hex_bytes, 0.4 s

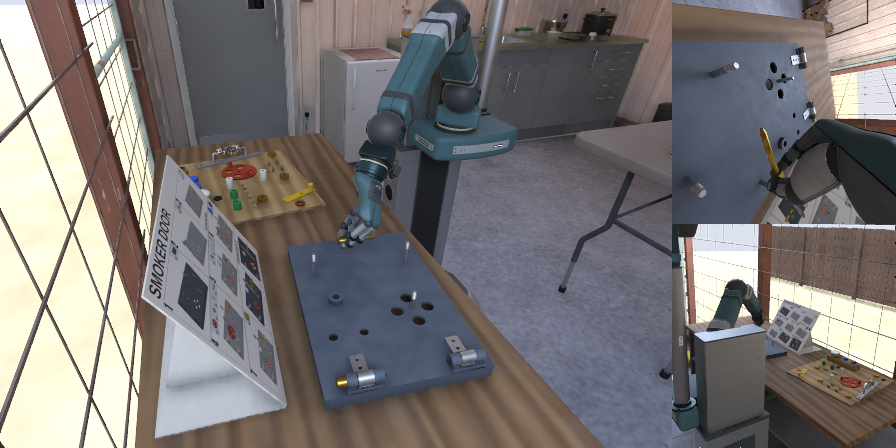R 23 477 703, -58 81 3, 24 21 -95, 3, tips 16 34 124, 16 59 125, 7 45 63. Base. Camera 581, 1 53 85, 100 -1 0

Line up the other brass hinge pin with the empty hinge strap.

800800800800800800FFF800800800800800800800800800E177F87DC
